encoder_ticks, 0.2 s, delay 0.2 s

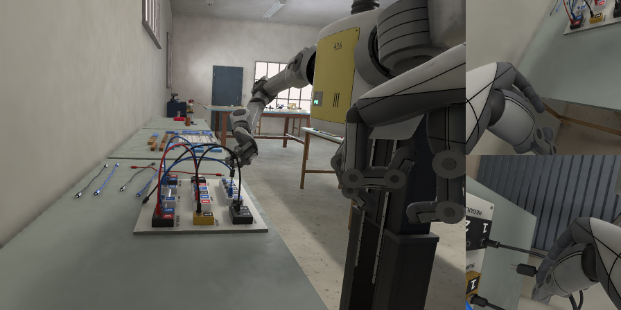R joints 12 81 -65 134 -40 14 6, 343 -151 180, 65 54 -53, -64 77 -1, 0, tips 19 45 122, 20 57 124, 7 49 67, -11 47 60. L joints 89 135 -120 112 -41 50 99, 316 535 303, 0 0 -100, -70 71 0, 12, tips 16 -31 122, 18 -71 123, 6 -47 80, -11 -44 71. Torso joints 863. Base. Camera 498 763 400, -17 -97 -20, -99 16 5
2187,2971,1313,3571,1597,2208,2111,0,19,45,122,20,57,124,7,49,67,-11,47,60,3058,3586,683,3320,1579,2613,3171,12,16,-31,122,18,-71,123,6,-47,80,-11,-44,71,863,0,0,2048

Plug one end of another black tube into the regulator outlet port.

2214,2918,1228,3502,1550,2202,2126,0,22,70,109,24,33,107,7,49,68,-11,47,60,3058,3587,683,3321,1579,2613,3171,12,17,-31,122,18,-71,123,7,-47,80,-11,-43,71,863,0,0,2048
